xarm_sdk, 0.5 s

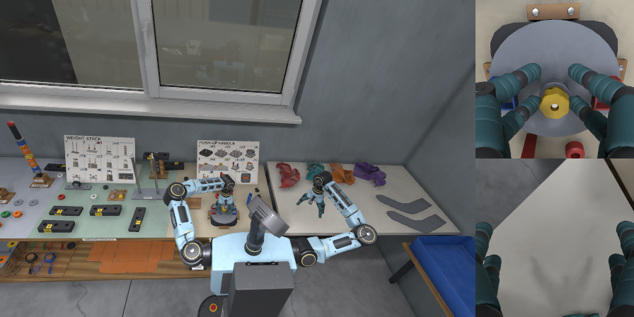R 378 -382 207, -1 0 -100, 65 76 -1, 112, tips 19 -66 131, 19 66 131, -19 66 131, -19 -66 131. L 460 80 67, -8 0 -100, 4 100 0, 24, tips 19 20 131, 19 -20 131, -19 -22 131, -19 22 131. Base. Camera -457 186 1236, 76 -12 -64, -7 -99 10
right.set_servo_cartesian([378.0, -381.9, 206.8, -179.7, -0.2, 139.8])
right.set_gripper_position(850)
right.move_thumb(18.6, -65.9, 131.1)
right.move_index(18.6, 65.8, 131.2)
right.move_middle(-18.6, 65.8, 131.2)
right.move_ring(-18.6, -65.8, 131.2)
left.set_servo_cartesian([460.0, 79.8, 67.1, -179.8, -4.8, 177.9])
left.set_gripper_position(182)
left.move_thumb(18.5, 19.9, 131.0)
left.move_index(18.6, -20.2, 130.8)
left.move_middle(-18.6, -21.8, 130.8)
left.move_ring(-18.6, 21.8, 131.1)
base.move(0.0, 0.0, 0.0)

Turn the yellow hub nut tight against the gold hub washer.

right.set_servo_cartesian([378.1, -382.0, 206.7, -179.7, -0.2, 139.8])
right.move_thumb(18.6, -65.8, 131.2)
right.move_index(18.6, 65.7, 131.2)
right.move_middle(-18.6, 65.7, 131.2)
right.move_ring(-18.6, -65.7, 131.2)
left.set_servo_cartesian([474.0, 96.5, 67.4, -180.0, -4.5, 105.4])
left.set_gripper_position(140)
left.move_thumb(18.5, 20.1, 131.4)
left.move_index(18.6, -19.6, 131.7)
left.move_middle(-18.6, -20.0, 131.4)
left.move_ring(-18.6, 19.4, 131.6)
